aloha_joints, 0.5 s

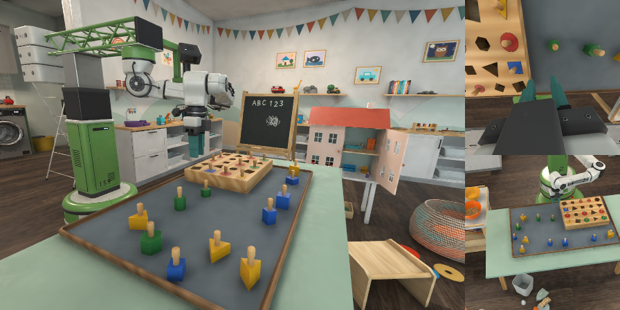R joints -32 82 85 103 -83 -97 -78, 746 -155 882, 0 0 -100, 14 -99 0, 32. Torso joints 320. Base. Camera 1152 -730 1050, -41 88 -24, 90 43 3
[-0.556, 1.424, 1.476, 1.800, -1.449, -1.697, -1.365, 0.34, 0.320, 0.000, 0.000, 0.000]

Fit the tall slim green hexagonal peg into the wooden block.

[-0.255, 1.436, 1.464, 1.513, -1.427, -1.666, -1.441, 0.34, 0.321, 0.000, 0.000, 0.000]
